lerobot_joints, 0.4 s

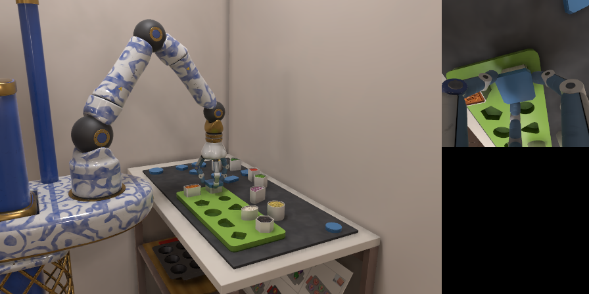R joints -19 31 -13 115 12 36 43, 465 62 63, -2 0 -100, 71 -70 -1, 56, tips 0 -38 146, 30 18 146, -31 18 146. Torso joints 581. Base. Camera -84 -1091 542, 43 86 -27, 89 -45 0
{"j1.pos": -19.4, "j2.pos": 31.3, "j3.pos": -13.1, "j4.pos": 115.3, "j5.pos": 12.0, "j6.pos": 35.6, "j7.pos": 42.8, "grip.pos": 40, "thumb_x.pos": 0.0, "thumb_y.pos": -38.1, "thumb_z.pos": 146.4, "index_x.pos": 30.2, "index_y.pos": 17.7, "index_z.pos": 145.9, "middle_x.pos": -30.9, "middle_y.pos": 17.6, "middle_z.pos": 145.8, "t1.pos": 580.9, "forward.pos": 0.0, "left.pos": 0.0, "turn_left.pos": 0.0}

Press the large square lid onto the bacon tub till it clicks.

{"j1.pos": -20.6, "j2.pos": 29.8, "j3.pos": -13.7, "j4.pos": 114.1, "j5.pos": 11.3, "j6.pos": 38.4, "j7.pos": 44.2, "grip.pos": 44, "thumb_x.pos": 0.0, "thumb_y.pos": -40.9, "thumb_z.pos": 146.5, "index_x.pos": 32.0, "index_y.pos": 19.1, "index_z.pos": 145.9, "middle_x.pos": -31.9, "middle_y.pos": 18.6, "middle_z.pos": 145.8, "t1.pos": 580.9, "forward.pos": 0.1, "left.pos": 0.0, "turn_left.pos": 0.0}
